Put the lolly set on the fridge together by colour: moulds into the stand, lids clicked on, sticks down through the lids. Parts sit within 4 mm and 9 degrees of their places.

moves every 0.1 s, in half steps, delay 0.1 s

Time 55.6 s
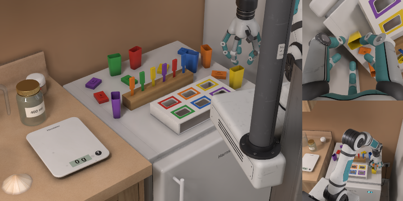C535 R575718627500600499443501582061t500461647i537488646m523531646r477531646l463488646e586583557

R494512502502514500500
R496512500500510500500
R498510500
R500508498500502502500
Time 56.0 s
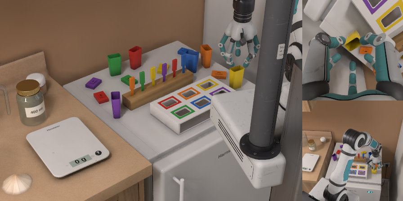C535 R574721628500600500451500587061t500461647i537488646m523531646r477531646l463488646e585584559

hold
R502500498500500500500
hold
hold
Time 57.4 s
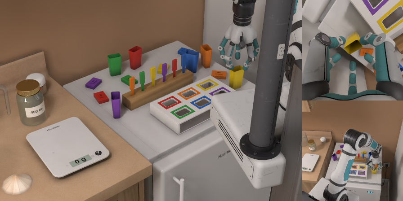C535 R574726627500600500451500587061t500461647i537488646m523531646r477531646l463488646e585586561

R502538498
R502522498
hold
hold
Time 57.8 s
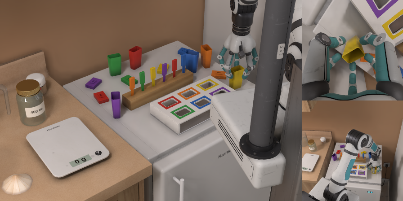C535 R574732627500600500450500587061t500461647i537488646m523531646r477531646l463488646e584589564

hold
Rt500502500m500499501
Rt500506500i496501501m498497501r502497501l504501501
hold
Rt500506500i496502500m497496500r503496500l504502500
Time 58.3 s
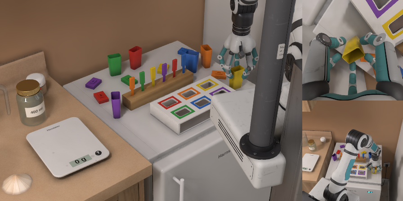C535 R574731627500600500450500587057t500465647i535488647m522530647r478530647l465488647e584589564

Rt500506500i495502500m496495500r503495500l505502500
Rt500505500i495502500m496495500r503495500l505502500
Rt500506500i495502500m496495500r503496500l505502500
Rt500505500i497501500m496495500r504496500l503501500
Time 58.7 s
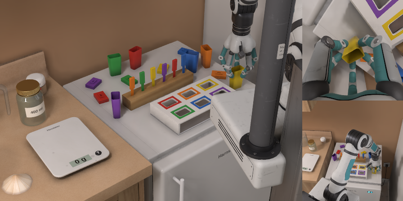C535 R574731627500600500450500587044t500472647i531490647m518525647r481525647l469490647e584589564

Rt500506500i499500500m496495500r504496500l501500500
Rt500506500i500500499m499499499r503495500
Rt500506500r501499500l501500499
Rt500506500r500500499
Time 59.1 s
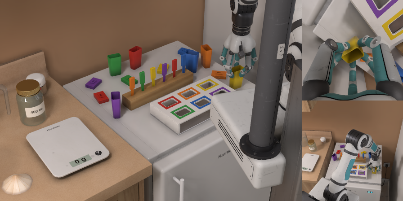C535 R574731627500600500450500587034t500479647i531490647m516522647r485522647l469490648e584589564

Rt500503498i492502498m495493497r504494497l508503497
Rt500506496i486504495m491487494r508487494l514504495
Rt500510493i482505492m489483491r511483491l518506492
R502490498i484505493m491486493r509486492l517506493
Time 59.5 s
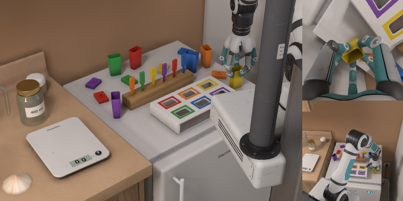C535 R574732627500600500450500587030t500480647i529490647m514520646r486520646l471490647e584589564

R498478498i484506493
R482446491500498500500r508487493
R461420480500494500500m492487493
R432424467502490500500
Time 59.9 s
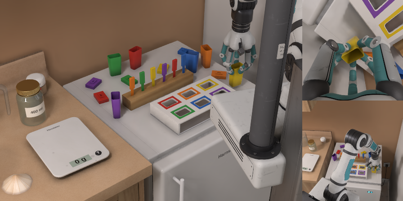C535 R571724626500600500449500586029t500480646i529491646m514520646r486520646l471491647e583583557

R410450456500488500500
R406474455498488500500
R418488462500488502500
R445502473500492502500
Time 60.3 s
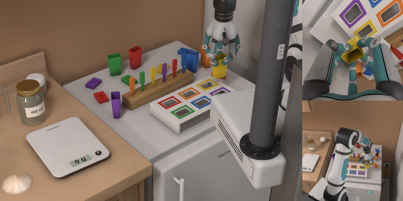C535 R552714617501600500442500582029t500480646i529491646m514520646r486520646l471491647e577579549

R473512485
R492510494
Ri484505493m493486493
R502498498
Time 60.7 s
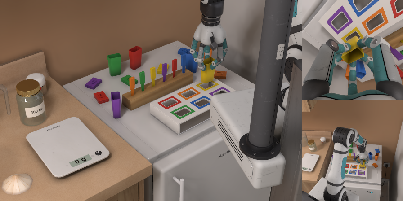C535 R546716614500600500440500580029t500480646i529491646m514520646r486520646l471491647e575580550

hold
R502502498500498500500
R502518496498498500500
R502536494496498498500r507486493l516505493
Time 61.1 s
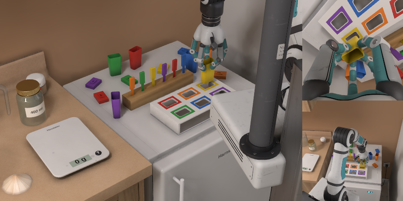C535 R546717614500600500440500580029t500480646i529490646m514520646r487520646l471491647e574580551

R502550496
R502554498
R504544498
R504528498
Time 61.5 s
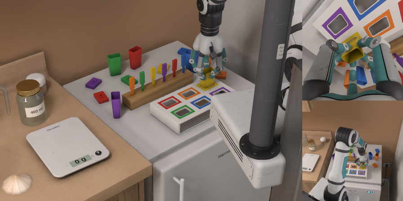C535 R546728614501600498439502579029t500480646i529490646m514520646r486520646l471490647e571586557

R502512498
hold
hold
Rt500508496i488504495m495490495r505489495l512504495
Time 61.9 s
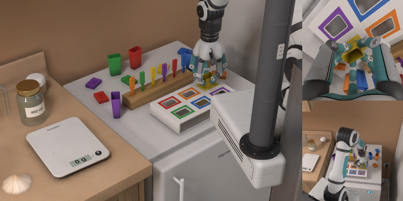C535 R546730614501600498439502579031t500479647i530490647m514521647r486521647l470490647e571587558

R502498498t500503499i496502499m498497499r502496499l504501499
Rt500499500i501500500m500501500r500501500l499500500
R502496498
Rm501500500r499500500
R502492500t500499500i501500500m501500500r499500500l499500500
R502476500t500497500i502499500m502502500r498502500l498499500
R500458502t500491499i506498499m505506499r495506499l494498499
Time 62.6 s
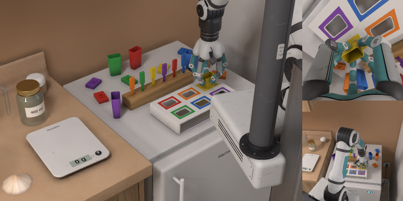C535 R546728614501600498439502579035t500477647i532489647m515522647r485522647l469490647e571586557

R479442517502498500500t500487500i509497500m506508500r494508500l492497500
R454436538504496502500t500487500i509497500m506508500r494508500l491497500
R431448557504494502500l495499500
R421470568504494502500i502500500l498500500
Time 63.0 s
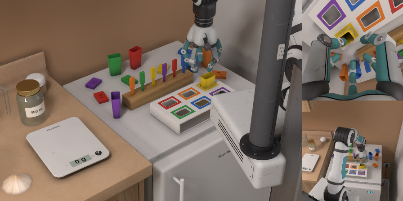C535 R537716621500600501437500578058t500462647i541486647m521530646r479530647l460487647e570584554

R412486572504494504500i499501500l501501500
R412490572506494504500i498501500r499500500l502501500
R412494572506492504500i497501500l502501500
R412498574506492504500i497501500l503501500
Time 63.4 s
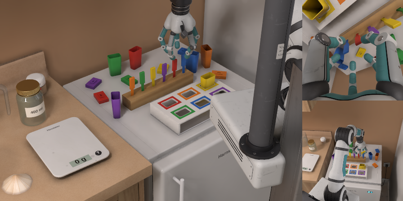C535 R518714637498600504433496575061t500461646i540487647m522531646r478531647l461488647e561594562

R412504574506492504500i497501500
R412506572506494504500
R417506568506494504500
R423508564508494504500
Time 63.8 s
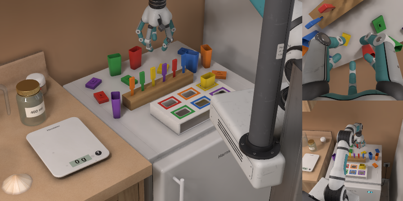C535 R499716653496600506430493571061t500461646i537488647m522531646r477531647l463488647e552612570

R433512557506494504500
R444518547506494504500
R458522536
R475522521
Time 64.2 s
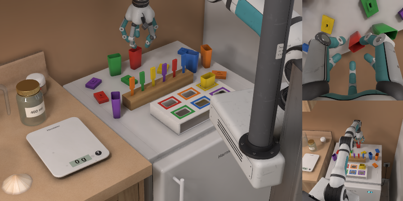C535 R486720664494599509427489568061t500461646i537488647m522531646r477531647l464488647e546634576

R492518510502500502500
R500508502
hold
hold
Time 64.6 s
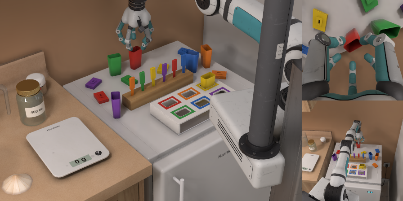C535 R484723665493599510427488568061t500461646i537488647m522531646r477531647l464488647e545639576

hold
R502518496500498500500
R500538492
R500544492
R502534496
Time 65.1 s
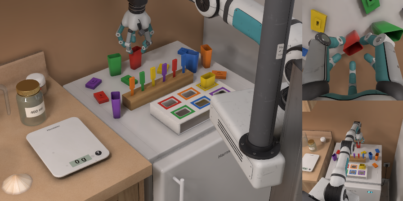C535 R484728664493599510427489567061t500461646i537488647m522531646r477531647l464488647e545642576

R504520498
hold
hold
hold
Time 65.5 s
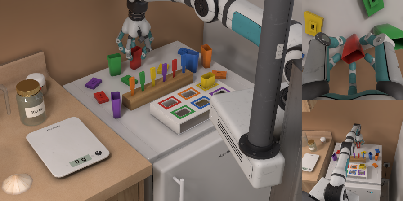C535 R484732664493599510427489567061t500461646i537488647m522531646r477531647l464488647e544644577

hold
hold
R504496496
hold
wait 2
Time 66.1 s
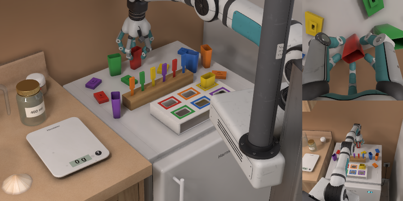C535 R484732664493599510427489567061t500461646i536488647m522531646r477531647l464488647e544644577

Rt500501500i498500500m500499500r501499500l502500500
Rt500505500i495501500m498496500r503496500l505501500
hold
Rt500505500i495502500m497496500r503496500l505502500
Rt500505500i495502500m497496500r503496500l505502500
Rt500505500i495502500m497496500r503496500l505502500
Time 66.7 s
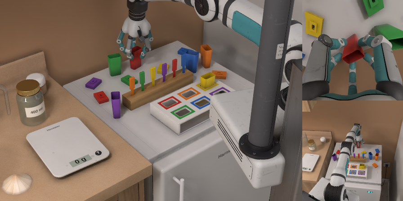C535 R484732664493599510427489567049t500468646i531490647m519527646r481526647l469490647e544644577

Rt500505500i499500500m497496500r503496500l501500500
Rt500505500m497496500r503496500
Rt500505500i500500499m497496500r503496500
Rt500505500m497496500r503496500
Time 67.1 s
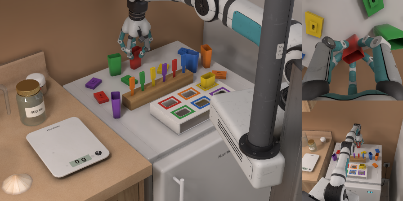C535 R484732664493599510427489567037t500474646i531490647m516522647r484522647l470490647e544644577

Rt500505500m497496500r503495500
Rt500505500m497496500r500500499
Rt500501500i498501500m499498499r502498499l503501499
Rt500504497i492502497m496494496r505493496l509503496
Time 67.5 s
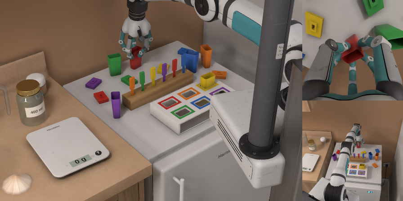C535 R484732664493599510427489567032t500478647i531490647m514520647r485521647l470490647e544644577

Rt500508495i487504495m492489493r509487493l514505494
Rt500510494i485505493m491487492r509486492l516506493
Rt500510495m492488493l515505494
R502490496r507488493
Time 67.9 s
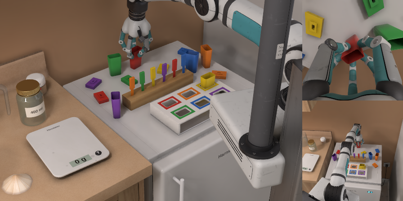C535 R484732664493599510427489567028t500478646i529491646m513518646r487518646l472491646e544644577

R504476496m493489494
R506438490
R511404479500502500500
R516396461
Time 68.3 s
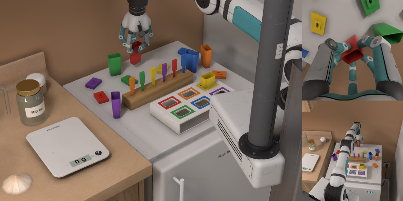C535 R485721663493599510427488568028t500479646i529491646m513518646r487518646l472491646e545632575

R523412443498504500500
R530428429498504500500
R534444418498506498500
R539456406498506498500
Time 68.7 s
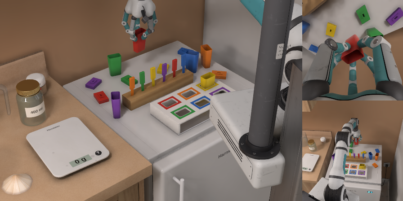C535 R490705648494599510429489570028t500479646i529491646m513518646r487518646l472491646e550606565

R543468394498506498500
R546480388498508498500i486504494m494488494r506488494l515504494
R546490384496508498500
R548498384496508498500
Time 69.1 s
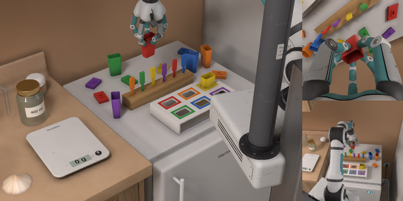C535 R499701625495599509433490574028t500478646i529491646m513518646r487518646l472490646e558587550

R548504384498508500500
R548512384498506500500
R546522386496506498500
R541538398496506498500
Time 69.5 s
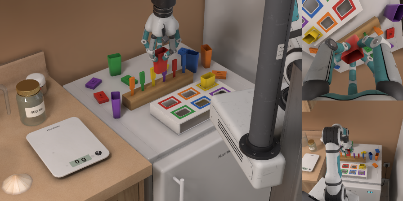C535 R508703601496600509437491577028t500478646i529490646m513518646r487518646l472490646e565576537

R532554421498506498500
R523558447
R511548473t500510495i485504494m495488494r505487494
R506532490
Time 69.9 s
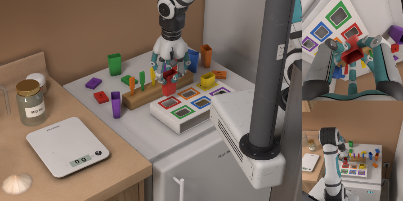C535 R513715588497600508439492579028t500478646i529490646m513518646r487518646l472490646e563576535

hold
hold
hold
R502498498
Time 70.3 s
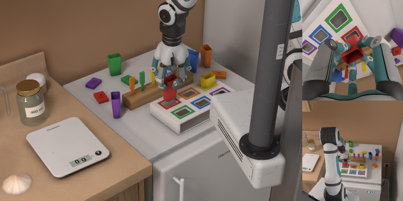C535 R513717588497600508439492579028t500478646i529490646m513518646r487518646l472490646e562577536

hold
hold
R502498500
R502500500
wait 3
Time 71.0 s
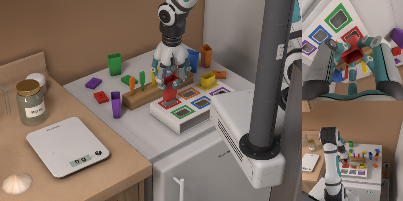C535 R513717588497600508439492579028t500478646i529490646m513518646r487518646l472490646e562577536

R500516498498500500500
R500538498498500498500
R500552498i485503494m496489495r504488494l516504493
R502554498
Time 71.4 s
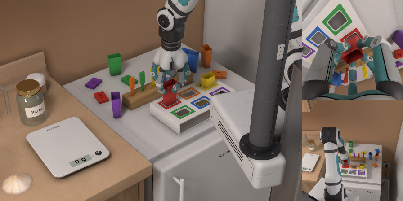C535 R513724588498600507439494579028t500478646i529490646m513518646r487518646l472490646e558581540

R504544498
R504528498
R502512498
hold
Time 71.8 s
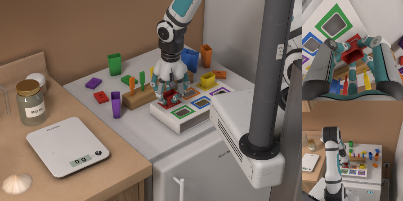C535 R513731588498600507439494579028t500478646i529490646m513518646r487518646l472490646e555584543

hold
Rt500508496i488503495m497492496r503491496l512503495
R502498498t500503499i496501499m499497499r501497499l504501499
R502496498t500499500i501500500m500501500r500501500l499500500
hold
R502496498t500499500m501500500r499500500
R502492498i501500500m501500500r499500500l499500500
R502476500t500497500i503499500m502502500r498502500l498499500
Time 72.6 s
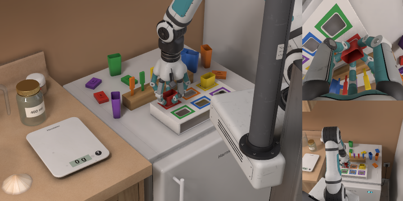C535 R513730588498600507439494579032t500476646i531490646m514520646r486519646l469490647e555584543

R500456502t500491500i507498500m506507500r494508500l493498500
R489434517500502500500t500487500i509497500m507510500r492510500l491497500
R474422539500504502500i508497500m507509500r493509500l492498500
R455436564502508504500t500494500i505499500l496499500
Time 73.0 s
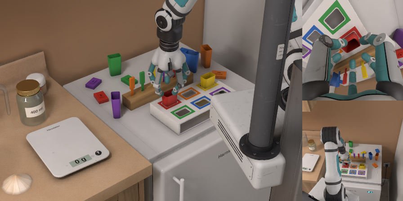C535 R510718592498600507440493580055t500464646i539487646m521528646r479528646l462487647e559580539

R442462583502512504500i501500500l499500500
R433484593502512504500i499501500l501501500
R431494595502512504500i498501500l502501500
R433502595502514506500i497501500l503501500
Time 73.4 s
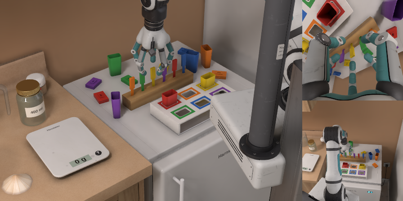C535 R496713612496600508448491585060t500462646i540487646m523531646r477531646l461487647e554588548

R433508595502514506500
R433512593504512506500i497501500
R433512591504512506500
R438512587504512506500
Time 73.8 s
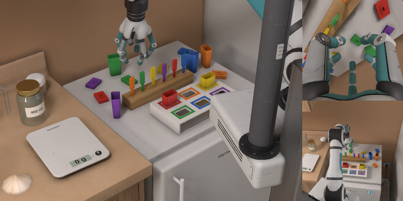C535 R481716632493599510456488589060t500462646i537488646m523531646r477531646l463488647e545604559

R442514581504510506500
R450514572502508506500
R457512560502508506500
R465512550502508504500
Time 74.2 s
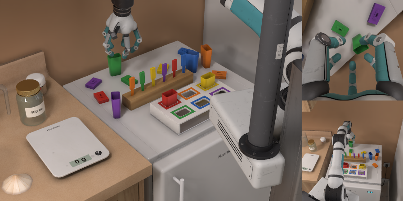C535 R469719648491599510463487592060t500462646i536488646m523531646r477531646l463488647e539626568

R476514533
R487516519502502502500
R496508508
hold
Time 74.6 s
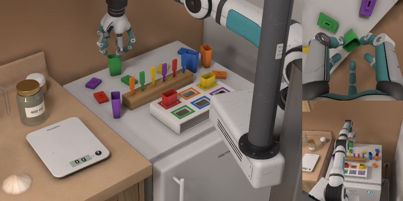C535 R465723653490599511466486593060t500462646i536488646m523531646r477531646l463488647e537639570

hold
hold
hold
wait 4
R502508492500498500500
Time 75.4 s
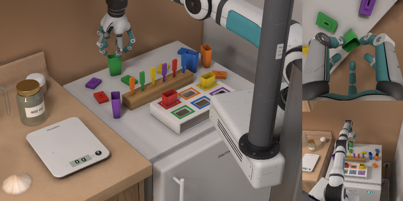C535 R465723653490599512466486593060t500462646i536488646m523531646r477531646l463488647e537639570

R502522490498498498500
R502532492498498498500
R502534496
R502528498
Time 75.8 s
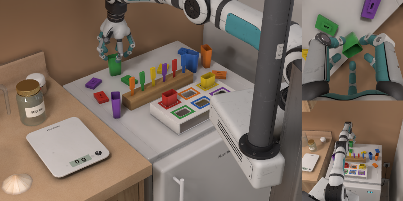C535 R465729652491599510464487592060t500462646i536488646m523531646r477531646l463488647e537644570

R504520496
R504510496
hold
hold
